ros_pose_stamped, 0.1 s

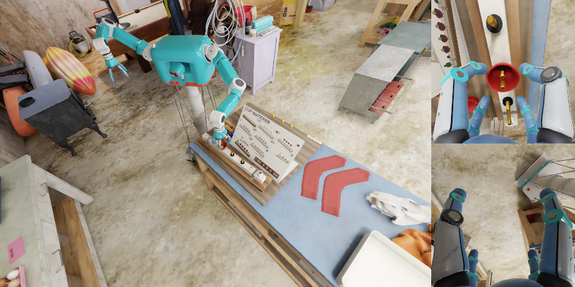R 310 -374 1236, 1 1 -100, 1 100 1, 126, tips 0 -73 123, 72 0 123, 0 72 123, -72 0 123. L 547 452 962, 2 1 -100, 99 15 2, 66, tips 0 40 123, 39 0 124, 0 -39 123, -39 0 123. Base. Camera 1193 757 1849, -55 -30 -78, -32 94 -14
right_pose: {position: {x: 0.3101, y: -0.3741, z: 1.2363}, orientation: {x: 0.007, y: 1.000, z: 0.006, w: 0.006}}
right_gripper: {position: 0.1261}
right_thumb: {thumb_x: 0.0000, thumb_y: -0.0726, thumb_z: 0.1232}
right_index: {index_x: 0.0724, index_y: 0.0000, index_z: 0.1233}
right_middle: {middle_x: 0.0000, middle_y: 0.0724, middle_z: 0.1233}
right_ring: {ring_x: -0.0725, ring_y: 0.0000, ring_z: 0.1232}
left_pose: {position: {x: 0.5467, y: 0.4516, z: 0.9622}, orientation: {x: 0.650, y: 0.760, z: 0.010, w: 0.007}}
left_gripper: {position: 0.0655}
left_thumb: {thumb_x: 0.0000, thumb_y: 0.0396, thumb_z: 0.1233}
left_index: {index_x: 0.0389, index_y: 0.0000, index_z: 0.1236}
left_middle: {middle_x: 0.0000, middle_y: -0.0393, middle_z: 0.1230}
left_ring: {ring_x: -0.0393, ring_y: 0.0000, ring_z: 0.1235}
base: {forward: 0.0000, left: 0.0000, turn_left: 0.000}

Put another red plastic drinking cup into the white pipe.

right_pose: {position: {x: 0.3099, y: -0.3742, z: 1.2363}, orientation: {x: 0.007, y: 1.000, z: 0.006, w: 0.006}}
right_thumb: {thumb_x: 0.0000, thumb_y: -0.0725, thumb_z: 0.1232}
right_index: {index_x: 0.0723, index_y: 0.0000, index_z: 0.1233}
right_middle: {middle_x: 0.0000, middle_y: 0.0723, middle_z: 0.1233}
right_ring: {ring_x: -0.0723, ring_y: 0.0000, ring_z: 0.1233}
left_pose: {position: {x: 0.5370, y: 0.4489, z: 0.9940}, orientation: {x: 0.649, y: 0.761, z: 0.010, w: 0.006}}
left_gripper: {position: 0.0657}
left_thumb: {thumb_x: 0.0000, thumb_y: 0.0399, thumb_z: 0.1235}
left_index: {index_x: 0.0391, index_y: 0.0000, index_z: 0.1237}
left_middle: {middle_x: 0.0000, middle_y: -0.0396, middle_z: 0.1231}
left_ring: {ring_x: -0.0398, ring_y: 0.0000, ring_z: 0.1236}
